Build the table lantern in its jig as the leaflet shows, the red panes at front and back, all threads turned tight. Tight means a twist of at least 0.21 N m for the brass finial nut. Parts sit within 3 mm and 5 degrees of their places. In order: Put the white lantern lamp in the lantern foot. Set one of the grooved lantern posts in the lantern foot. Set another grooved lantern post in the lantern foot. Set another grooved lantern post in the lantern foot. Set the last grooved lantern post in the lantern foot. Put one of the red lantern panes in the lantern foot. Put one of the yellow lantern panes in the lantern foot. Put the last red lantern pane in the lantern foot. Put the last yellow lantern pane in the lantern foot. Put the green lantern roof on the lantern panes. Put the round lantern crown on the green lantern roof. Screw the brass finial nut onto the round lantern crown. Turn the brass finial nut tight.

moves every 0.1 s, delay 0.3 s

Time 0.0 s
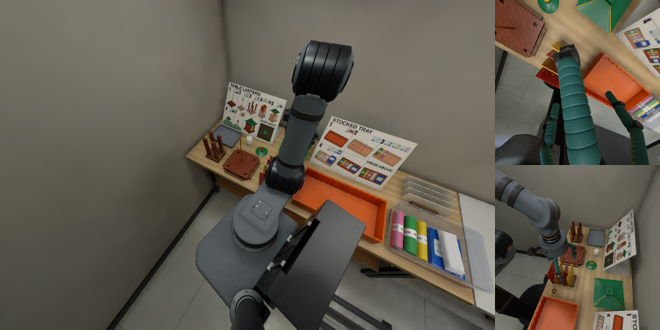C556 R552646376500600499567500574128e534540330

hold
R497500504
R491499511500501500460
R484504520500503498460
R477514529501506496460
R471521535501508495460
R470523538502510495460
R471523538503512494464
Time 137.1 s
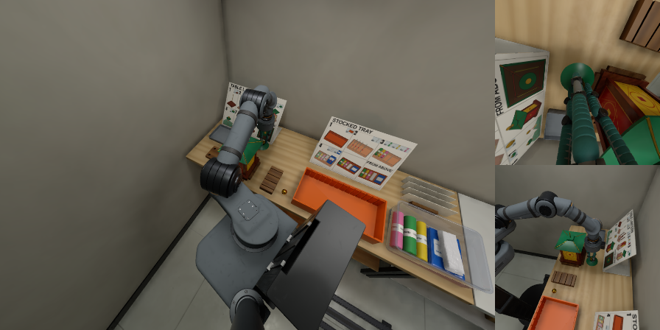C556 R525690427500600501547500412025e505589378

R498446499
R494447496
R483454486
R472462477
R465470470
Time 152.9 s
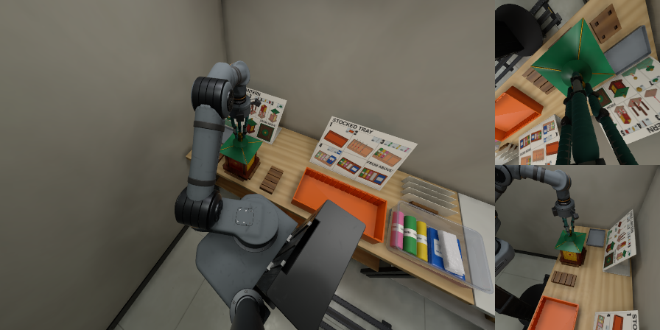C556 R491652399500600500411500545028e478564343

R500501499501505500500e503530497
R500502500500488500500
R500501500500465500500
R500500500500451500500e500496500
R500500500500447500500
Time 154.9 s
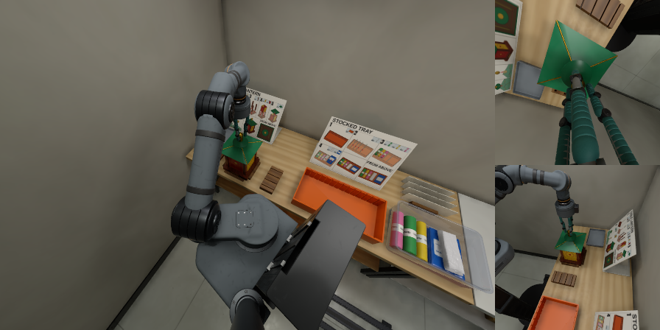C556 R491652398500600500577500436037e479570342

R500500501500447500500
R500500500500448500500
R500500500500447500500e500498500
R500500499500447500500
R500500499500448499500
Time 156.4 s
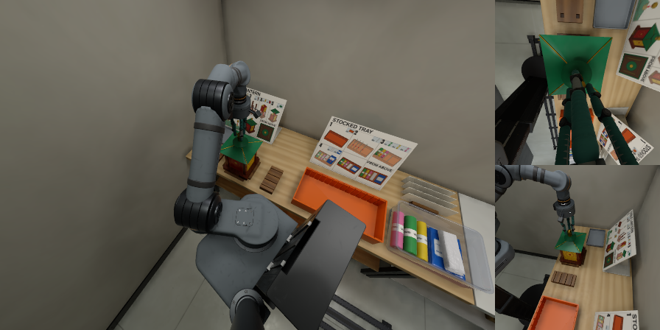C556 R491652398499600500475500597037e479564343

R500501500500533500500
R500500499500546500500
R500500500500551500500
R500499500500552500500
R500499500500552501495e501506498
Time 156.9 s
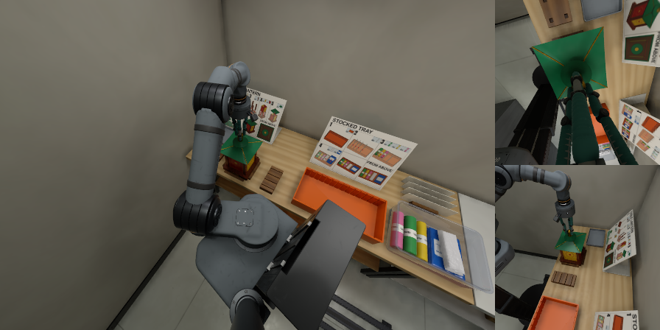C556 R491652399500600500521500598029e478566342

R500499500500552501500
R500499500500552501500
R500499500500553501500
R500499500500553500500
R500499500500552500500e500507499
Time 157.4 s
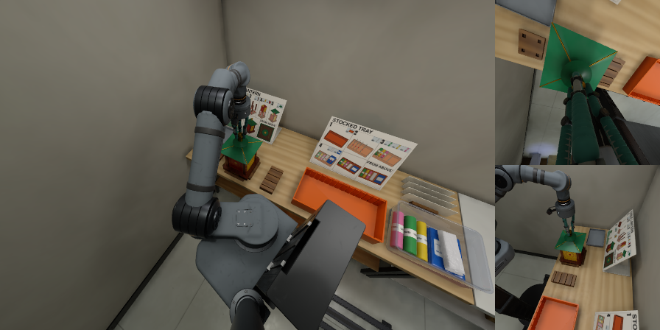C556 R491652399500600500593500538029e479568342

R500499500500552501500
R500499500500552501500
R500499500500552500500
R499499500500552500500
R500499500500552500500
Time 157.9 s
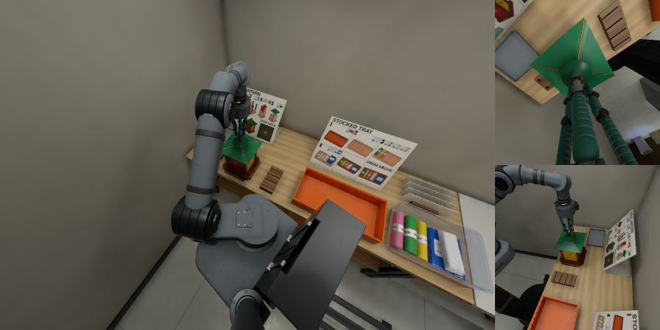C556 R491652399500600500583500444029e479570342

R500499500500552501500e501505497
R500499500500552501500
R499499500500552500500
R499499500500553500500
R499499499500553501500e501506498
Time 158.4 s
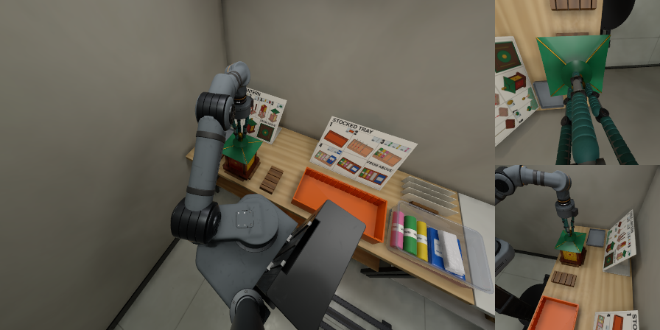C556 R491652399500600500499500400029e479572342

R499499499500552501500
R499499499500552501500
R499499499500552500500
R499499499500552500500e500507500
R499499499500552501500
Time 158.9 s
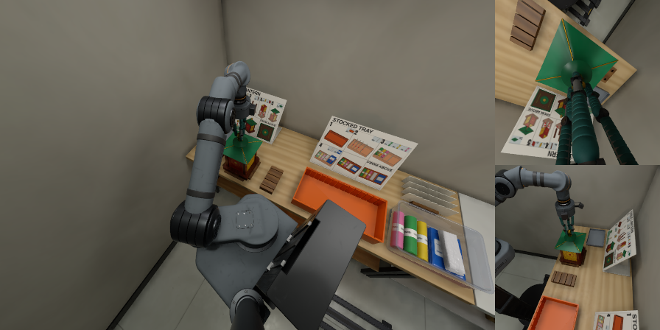C556 R491652398500600500416500445029e479574341

R499499499500550501500
R499499499500537501500
R499499499500522501500
R499499499500516501500
R499499499499515501500
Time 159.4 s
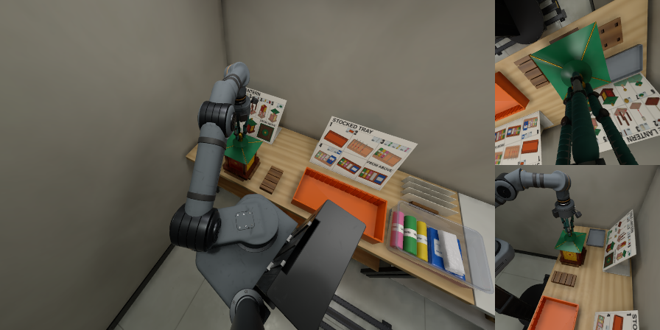C556 R491652399500600500405500530029e479577340

R499499499499514500500e500506502
R500499500500514500500e501512500
R499499499500514500510e502528502
R499499499500511500508e502532502
hold
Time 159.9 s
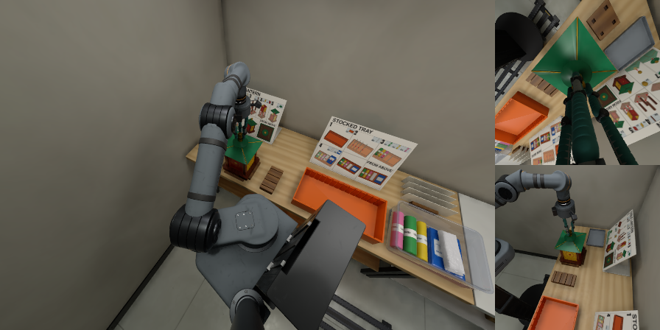C556 R491652398500600500417500556029e479581341

R501501500500483500500e501506501
R501501501500460500500
R501501500500449500500
R500500500500448500500
R500499500501448500500
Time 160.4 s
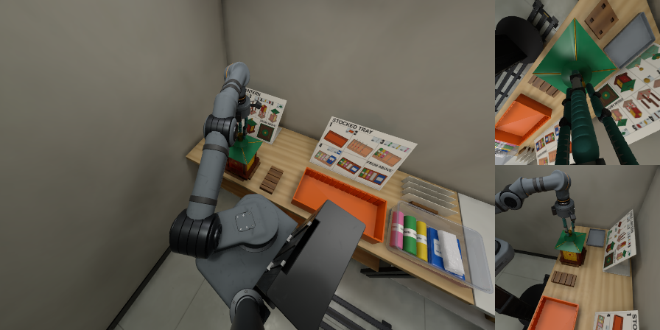C556 R491652399500600500408500540037e480588342

R500500500501447500500
R500500500500447499500
R500499500500448499500e498494499
R500500500500448500500
R500500500501448500500
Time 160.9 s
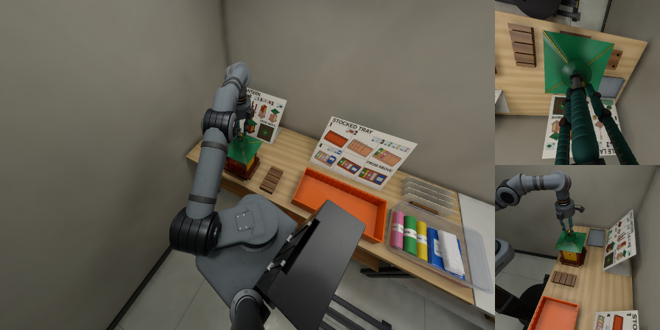C556 R491652399500600500416500445037e480582341

R500500500501448500500
R500500500500448500500
R501500501500448499500e500497502
R500500501500447499500
R500500500500447500500
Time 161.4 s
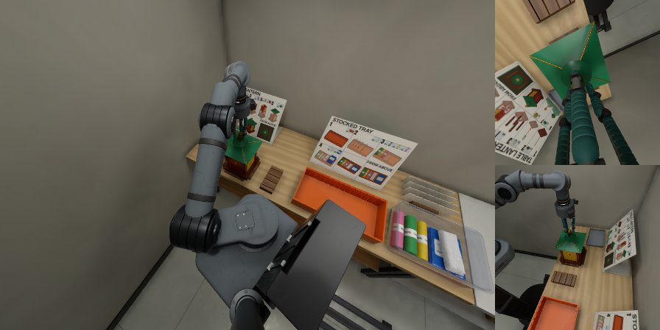C556 R491651399500600500499500400037e479578341

R500500499500448500500
R501499500500448500500
R499500500500448500500e499497499
R500500500500448500500
R500500500500448500500
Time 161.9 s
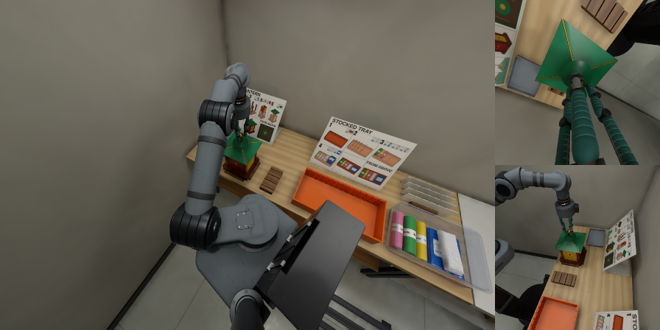C556 R491653398500600500583500444037e479576341

R500499500500447500500
R500500500500447500500e500498500
R500500500500448500500
R500500500500448499500
R500500500500448499500
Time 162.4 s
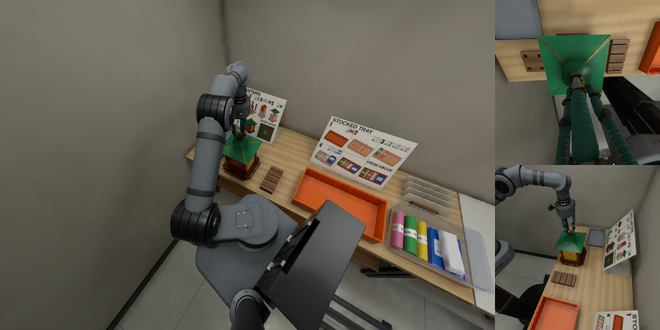C556 R491652398500600500592500539037e479573341

R500500500500448500500
R500500500500448500500e500498500
R501500500501450500500
R500500500500467500500
R500500500500488500500
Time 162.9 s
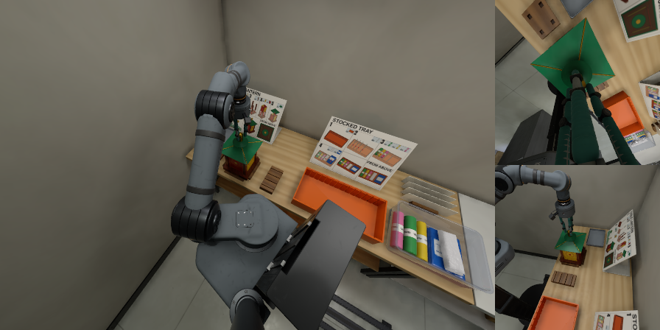C556 R491652399500600500519500598037e479570342

hold
hold
R500500500500508500488
R500500500500518500500
R500500500500533500500
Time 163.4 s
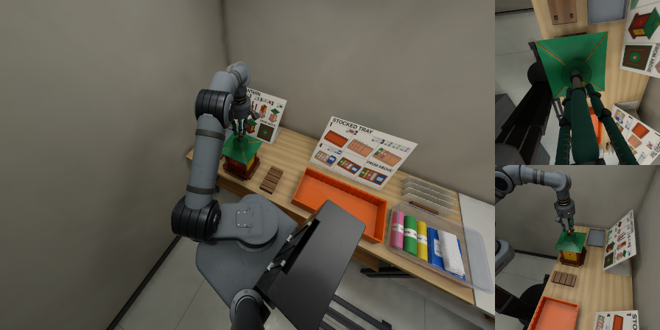C556 R491652399499600500490500600037e479570342

R500500500500547500500
R499500500500554500500e500508501
R499500500500555501495
R499500500500555501500
R500500500500555501500
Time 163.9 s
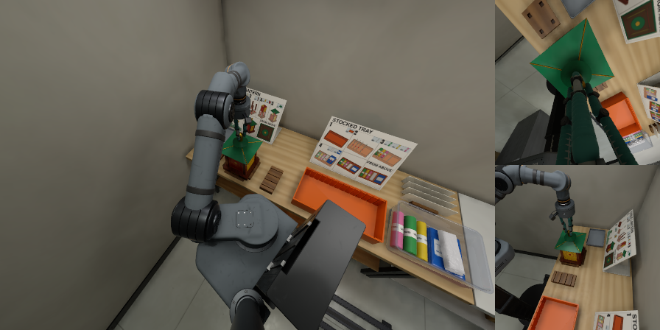C556 R491652399500600500554500584029e479571341

R499500500500555501500e501507500
R499500500500555501500
R499500500500555501500
R499500500500555501500
R499500500500555501500e501507498
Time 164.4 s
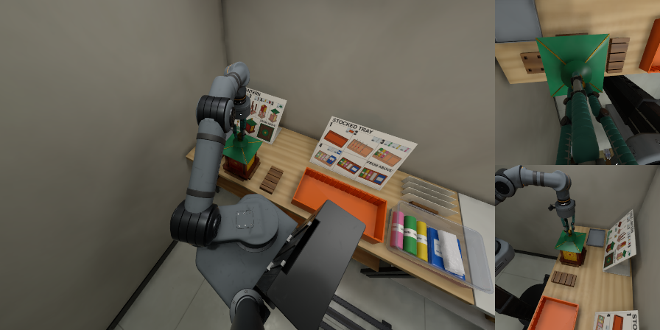C556 R491652399500600500600500496029e479574341

R499500499500555501500
R499500499500555501500
R499500499500555501500
R499500499500555501500e501508499
R499500499500555501500
